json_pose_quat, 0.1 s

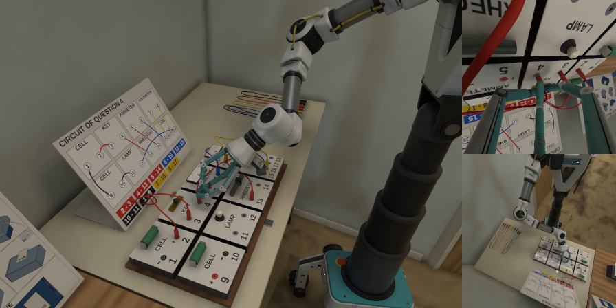R 611 104 78, 69 31 -66, 30 71 64, 15, tips 0 4 195, 13 12 196, 19 -9 178. Base. Camera 444 753 711, 9 -79 -60, -99 -12 0
{"arm": {"position": [0.611, 0.104, 0.078], "rotation": [0.311, 0.267, 0.871, 0.271], "gripper": 0.015, "thumb": [0.000, 0.004, 0.195], "index": [0.013, 0.012, 0.196], "middle": [0.019, -0.009, 0.178]}, "base": [0.000, 0.000, 0.000]}

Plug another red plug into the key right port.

{"arm": {"position": [0.608, 0.105, 0.062], "rotation": [0.304, 0.268, 0.874, 0.266], "gripper": 0.014, "thumb": [0.000, -0.015, 0.202], "index": [0.005, 0.003, 0.193], "middle": [0.018, -0.010, 0.178]}}
